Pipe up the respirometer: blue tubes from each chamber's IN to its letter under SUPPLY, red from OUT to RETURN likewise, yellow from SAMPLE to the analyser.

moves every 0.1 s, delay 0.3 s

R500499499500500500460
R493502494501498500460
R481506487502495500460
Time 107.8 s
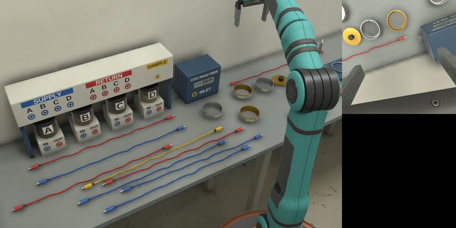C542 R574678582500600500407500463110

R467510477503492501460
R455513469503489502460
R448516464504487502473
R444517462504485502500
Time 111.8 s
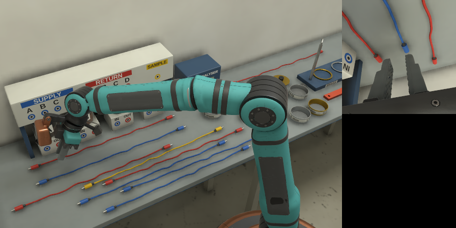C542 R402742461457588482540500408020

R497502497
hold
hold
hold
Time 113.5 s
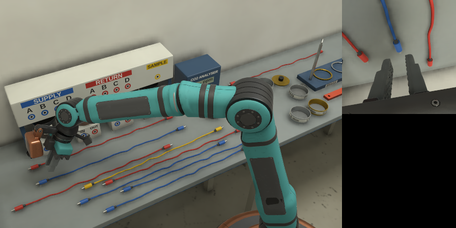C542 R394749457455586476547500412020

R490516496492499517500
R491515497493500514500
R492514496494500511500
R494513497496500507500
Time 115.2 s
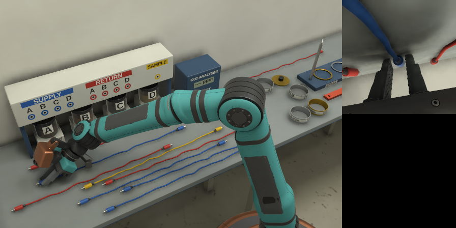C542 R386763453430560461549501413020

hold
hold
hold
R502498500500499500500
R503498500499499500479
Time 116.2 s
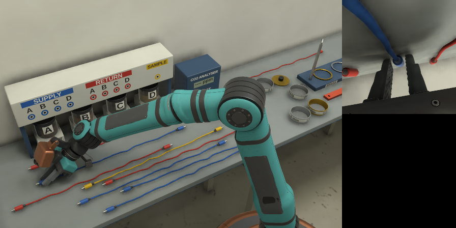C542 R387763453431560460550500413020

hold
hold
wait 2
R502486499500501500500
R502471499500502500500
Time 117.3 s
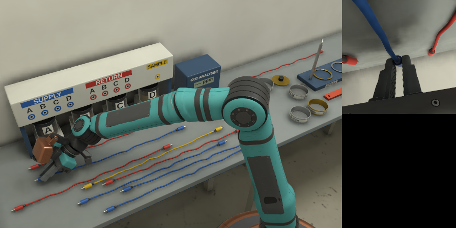C542 R387756453430560462548499412011

R510445491501522501500
R510447491500521501500
R510450491500520501500
R510452492500520501500
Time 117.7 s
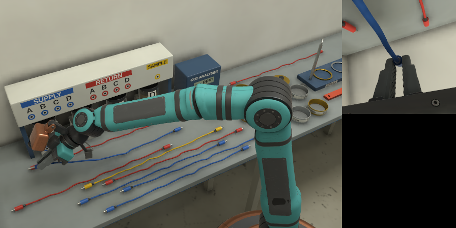C542 R390737450424561478528500404011

R510453493500520500500
R510453494500520500500
R512454497500521500500
R512457502500522501500
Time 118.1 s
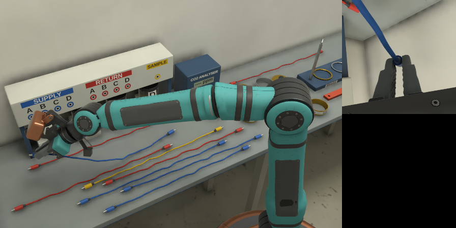C542 R393720448420560497504500400011

R509480511500524501500
R504508519500524501500
R499534525501524500500
R497545526501524500500
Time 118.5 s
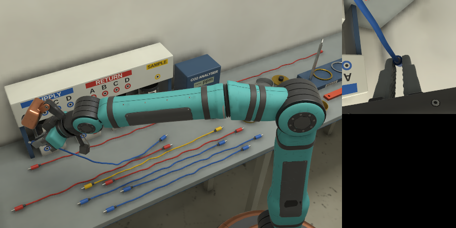C542 R397705446422561515481500402011

R496549525501524500500
R496550523500524500500
R495552523500524500500
R495552523500524500500
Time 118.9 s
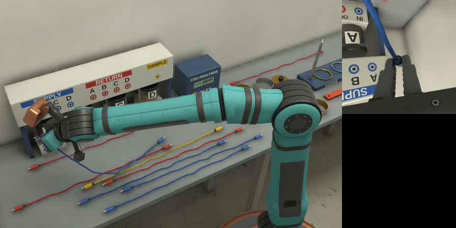C542 R397712454429560536454500411011

R495552523501524500500
R495552524501523500500
R493547524501520500500
R492541524500516500500
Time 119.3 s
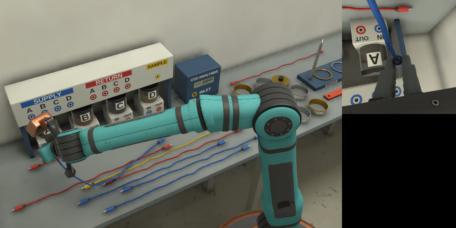C542 R395730462442560554432500427011

R491533524500511500500
R491527523
R492520519500503500500
R493513516
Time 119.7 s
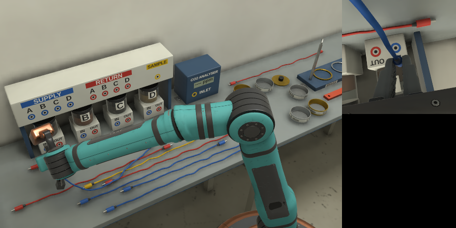C542 R392747470457560567416500446011

R496506510
hold
hold
hold
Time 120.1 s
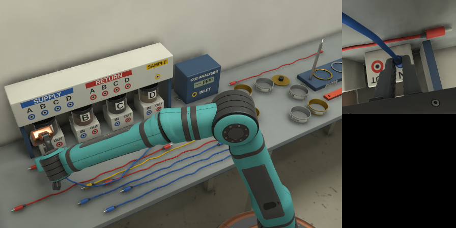C542 R388755477461560569413500451011

hold
R500499502
R498499504501501501500
R497499507
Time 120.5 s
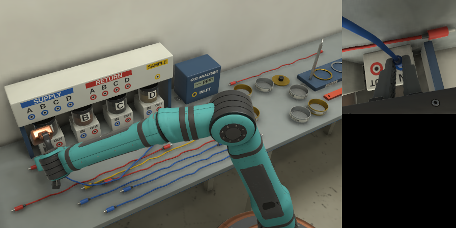C542 R388756479461560569413500451011

R496499507
R496498508500500500500
R497498508
R498498506
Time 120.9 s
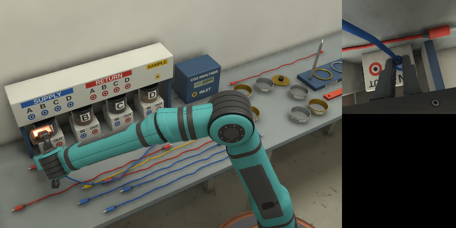C542 R387756480461560570413500451011

hold
R498499504
hold
hold
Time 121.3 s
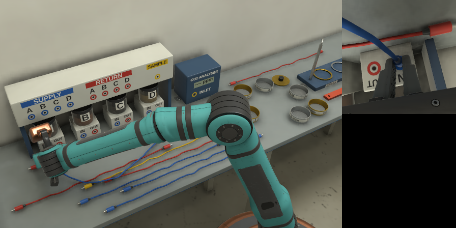C542 R386756482462560570412500452011

R497499507
R496499511502499501500
R496499512503499502500
R495500514
R495500514
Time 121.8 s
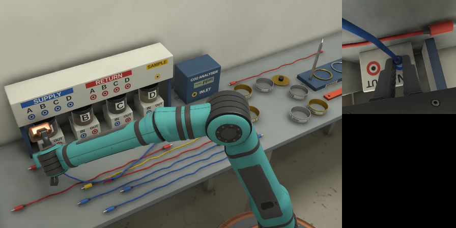C542 R386756482462560570412500452011

hold
hold
hold
hold
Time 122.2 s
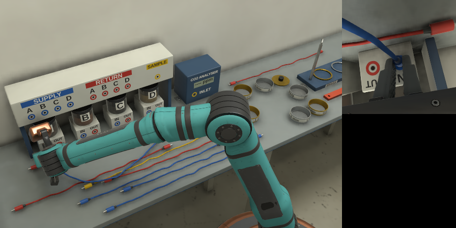C542 R385756483461560570413500451011

R499499504501500501500
R500499500500500500500
R501499498
R502499497
hold
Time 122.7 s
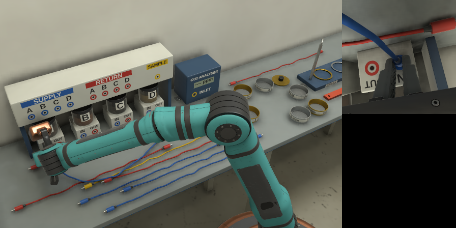C542 R385756484460559570413500451011

hold
hold
R502499499500500500510
R501499499
hold
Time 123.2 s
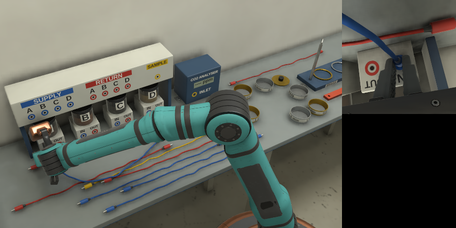C542 R385756484460559570413500451011

R503497498
R508493489
R514487479
R521482470499502500500
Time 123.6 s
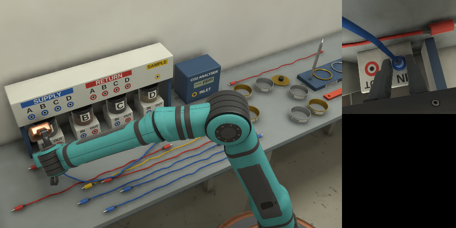C542 R385756483460559570413500451021

R527481470499504499500
R538484481497509498500
R549490495495514498500
R557494507493519498500
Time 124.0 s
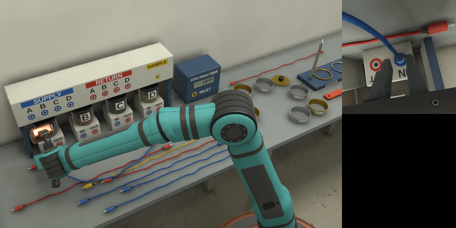C542 R389753478461559570413500451021

R561496513493521497500
R562498516492523497500
R563498517492523498500
R563498518492523499500
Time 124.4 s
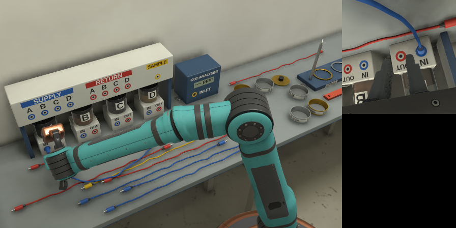C542 R403749474471564572407499464021

R564498518492523499500
R564498517492523499500
R564498517492524500500
R564498517492523500500
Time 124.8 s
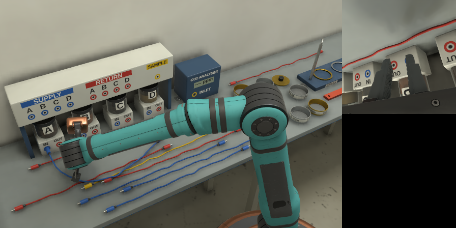C542 R424749480491571570401499489021

R564498518492523501500
R563498517492523502500
R563498517492523502500
R562498516492523502500
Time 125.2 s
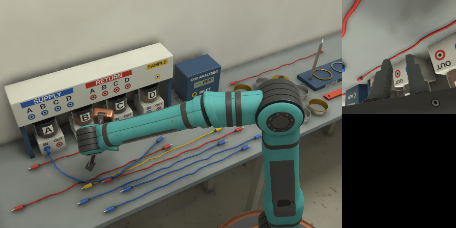C542 R445749486509577563401499516021

R560499515493522503500
R551498513494519503500
R539499510496514502500
R524498506498509501500
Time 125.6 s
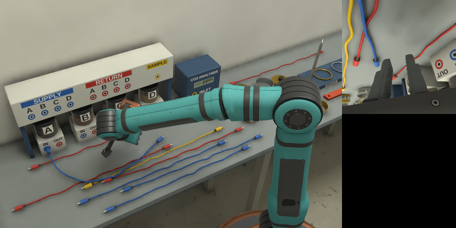C542 R466749492523583551409500541021

hold
hold
R502498500500500500500
hold
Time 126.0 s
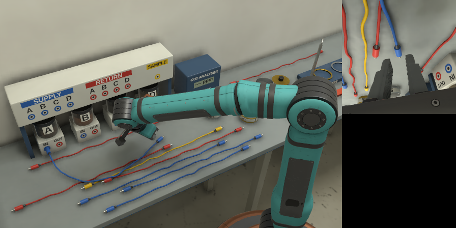C542 R480749496529586542418500557021

hold
R506509507500501500500
R512520515500502500500
R515527520499503500500
R515527519499503500500
